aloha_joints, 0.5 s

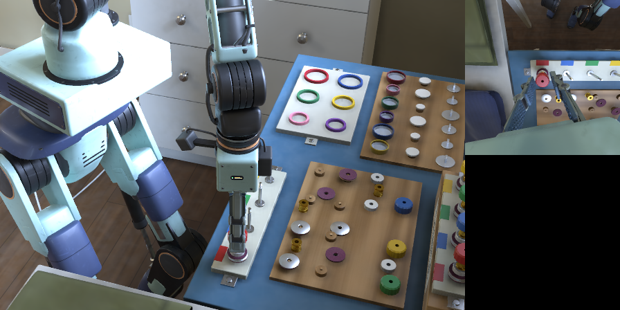R joints -21 36 -35 118 36 36 104, 450 -62 77, 0 0 -100, -60 80 0, 40. Torso joints 373. Base. Camera 949 -699 873, -49 61 -62, 78 63 0
[-0.364, 0.633, -0.619, 2.061, 0.623, 0.634, 1.820, 0.29, 0.373, 0.000, 0.000, 0.000]

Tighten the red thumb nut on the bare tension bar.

[-0.162, 0.571, -0.369, 2.059, 0.370, 0.574, 0.994, 0.29, 0.373, 0.000, 0.000, 0.000]
